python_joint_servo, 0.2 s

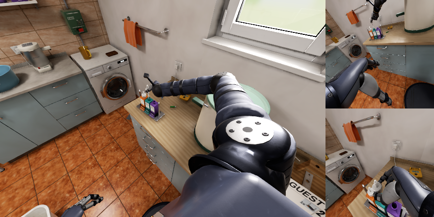R joints 63 60 -89 82 13 -47 152, 674 -463 230, 69 20 -70, 30 -95 2, 16, tips 15 25 124, 15 66 125, 7 45 63, -10 43 56, -22 42 51. L joints -21 14 0 126 53 -80 -32, 303 121 147, -18 -29 -94, -66 74 -10, 96, tips 15 12 123, 21 -106 124, 4 -106 125, -13 -107 122, -28 -104 102. Torso joints 924. Base. Head -44 47. Camera 108 -55 775, 49 -47 -73, -69 -72 0
right.servo_j([1.104, 1.050, -1.559, 1.427, 0.221, -0.820, 2.658])
right.gripper.move(0.016)
right.move_thumb(0.015, 0.025, 0.124)
right.move_index(0.015, 0.066, 0.125)
right.move_middle(0.007, 0.045, 0.063)
right.move_ring(-0.010, 0.043, 0.056)
right.move_little(-0.022, 0.042, 0.051)
left.servo_j([-0.361, 0.247, -0.008, 2.198, 0.927, -1.389, -0.566])
left.gripper.move(0.096)
left.move_thumb(0.015, 0.012, 0.123)
left.move_index(0.021, -0.106, 0.124)
left.move_middle(0.004, -0.106, 0.125)
left.move_ring(-0.013, -0.107, 0.122)
left.move_little(-0.028, -0.104, 0.102)
torso.move(0.924)
base.move(0.000, 0.000, 0.000)
head.move(-0.766, 0.821)

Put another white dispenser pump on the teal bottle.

right.servo_j([1.062, 1.008, -1.576, 1.357, 0.160, -0.784, 2.728])
right.gripper.move(0.001)
right.move_thumb(0.016, 0.038, 0.120)
right.move_index(0.017, 0.054, 0.122)
right.move_ring(-0.010, 0.042, 0.056)
right.move_little(-0.022, 0.042, 0.050)
left.servo_j([-0.362, 0.247, -0.008, 2.194, 0.928, -1.386, -0.570])
torso.move(0.925)
